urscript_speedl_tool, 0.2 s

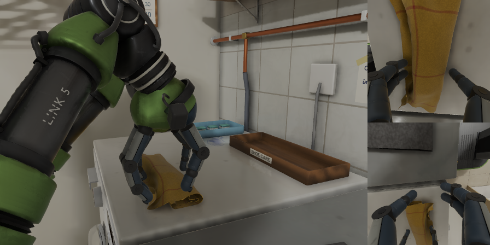R -28 171 369, 0 100 0, -93 -1 -36, 45, tips 0 -32 146, 12 31 147, -12 31 147. L -49 228 579, 0 100 0, 92 0 38, 79, tips 0 49 146, 12 -48 147, -12 -48 146. Base. Camera 257, 0 21 98, 100 1 0

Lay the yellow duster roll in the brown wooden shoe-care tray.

speedl(in_tool([0.000, 0.000, 0.000, 0.00, 0.00, 0.00]), a=5) # right
rq_move(163) # right
set_thumb([0.000, 0.000, 0.000]) # right
set_index([0.000, 0.000, 0.000]) # right
set_middle([0.000, 0.000, 0.000]) # right
speedl(in_tool([0.000, -0.001, 0.018, 0.00, 0.00, 0.00]), a=5) # left
rq_move(93) # left
set_thumb([0.000, 0.000, 0.000]) # left
set_index([0.000, 0.000, 0.000]) # left
set_middle([0.000, 0.000, 0.000]) # left
set_base([0.000, 0.000, 0.00])
